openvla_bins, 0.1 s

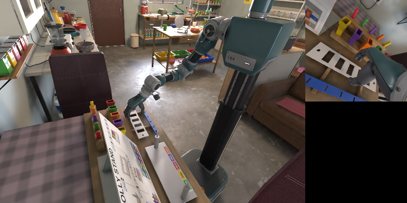R -101 85 929, -6 82 58, -92 19 -36, 64, tips 15 7 124, 24 86 126, 6 87 125, -9 40 66, -21 39 60. Camera 673, 6 -81 -58

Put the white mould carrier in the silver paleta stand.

128 133 131 128 128 128 172 128 128 128 128 128 128 128 128 128 128 128 128 128 128 128
